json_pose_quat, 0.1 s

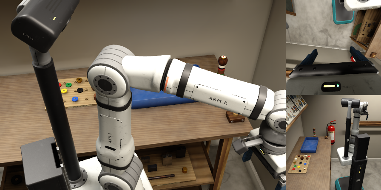R 354 -244 434, 0 0 -100, 0 100 0, 110. Base. Camera -71 -582 1138, 25 69 -68, 93 -36 -2
{"arm": {"position": [0.354, -0.244, 0.434], "rotation": [0.001, 0.000, -1.000, 0.000], "gripper": 0.110}, "base": [0.000, 0.000, 0.000]}

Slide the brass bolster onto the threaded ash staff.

{"arm": {"position": [0.352, -0.237, 0.432], "rotation": [0.001, 0.009, -1.000, 0.000], "gripper": 0.070}, "base": [0.001, 0.000, 0.000]}
